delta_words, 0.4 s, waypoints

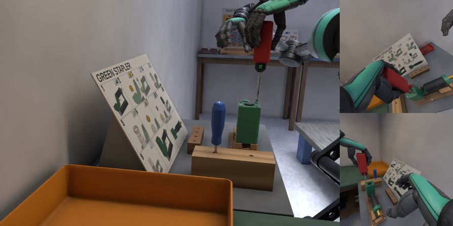R 230 91 1178, 9 78 -62, -83 -29 -48, 74, tips 15 2 124, 21 91 126, 4 91 126, -13 92 121, -27 90 109. L 246 66 924, -12 99 3, 99 12 -7, 34, tips 3 -20 123, 23 -68 125, 6 -71 127, -13 -65 122, -28 -66 110. Base. Camera 1186, 1 27 96, 100 -2 0

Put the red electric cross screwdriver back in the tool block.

R right 1 close 1t500500500i500500500m500500500r500500500l499503499 L right 1 up 7 away 1 tipaway 0 close 15t512458485i498515495m499519493r501509497l500500500 B500500500
